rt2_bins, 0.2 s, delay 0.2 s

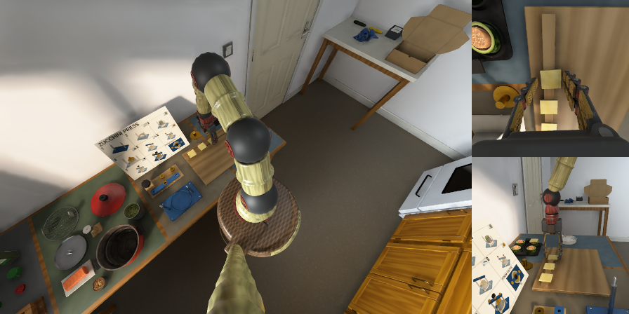R 540 -197 46, 0 0 -100, -100 10 0, 59. Base. Camera 20 142 986, 28 -33 -90, -75 -66 0

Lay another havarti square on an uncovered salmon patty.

0 128 128 128 128 128 128 170 128 128 128
